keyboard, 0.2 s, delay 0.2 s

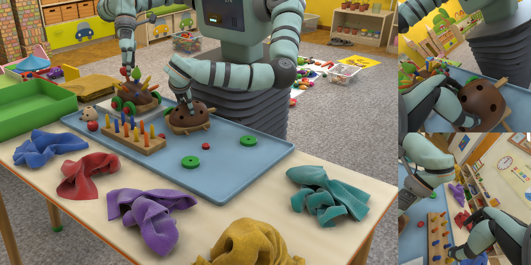R -206 392 1128, 0 100 1, -2 1 -100, 36, tips 13 6 104, 13 72 105, 5 37 62. L -43 536 1158, 26 96 10, 45 -3 -89, 35, tips 13 -6 105, 13 -68 105, 5 -38 53. Base. Camera 609, 0 47 88, 100 1 0

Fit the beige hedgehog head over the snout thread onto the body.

L> r5 x15 thumb 1 -6 -2 index 0 4 -2
